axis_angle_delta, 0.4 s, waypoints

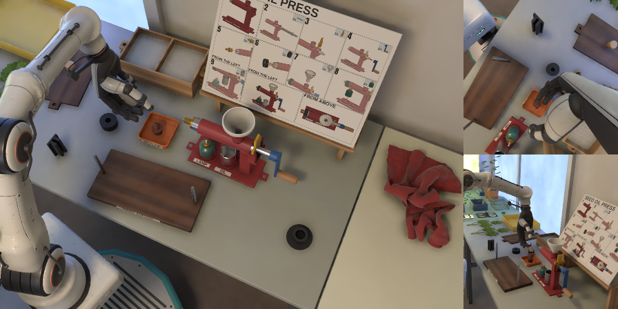R 549 132 134, 19 -79 -58, -16 55 -82, 66, tips 21 22 176, 34 110 178, 9 110 178, -14 57 94, -31 55 84. Base. Camera 127 -540 1307, 36 29 -89, 62 -78 0

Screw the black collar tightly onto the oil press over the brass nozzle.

position: -2.8 6.5 -2.3; rotation: 0.97 0.24 0.00 27.0; gripper: 6.7; thumb: 0.0 0.0 0.0; middle: 0.0 0.0 0.0; ring: 0.0 0.0 0.0; little: 0.0 0.0 0.0
base: 0.0 0.0 0.0
